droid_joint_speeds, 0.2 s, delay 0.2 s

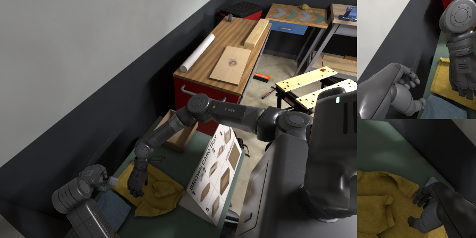R joints 74 14 -107 65 121 -43 -67, 464 28 853, 0 0 -100, -15 99 0, 30, tips 15 24 125, 21 70 125, 4 70 125, -13 70 122, -27 72 109. L joints 45 13 -21 84 42 -88 -20, 564 112 1014, 0 0 -100, -69 73 0, 35, tips 15 -22 124, 21 -72 125, 4 -72 125, -12 -73 122, -28 -75 109. Torso joints 394. Base. Camera 170 188 1689, 31 -57 -76, -89 -46 -2

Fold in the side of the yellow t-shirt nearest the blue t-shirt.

[-0.01, -0.23, -0.12, -0.09, 0.07, 0.05, -0.05, 0.68, 0.000, 0.000, 0.000, 0.000, 0.000, 0.000, 0.000, 0.000, 0.000, 0.000, 0.000, 0.000, 0.000, 0.000, 0.000, 0.00, 0.00, 0.00, 0.00, 0.00, 0.00, 0.00, 0.63, 0.000, 0.000, 0.000, 0.000, 0.000, 0.000, 0.000, 0.000, 0.000, 0.000, 0.000, 0.000, 0.000, 0.000, 0.000, -0.001, 0.000, 0.000, 0.00]
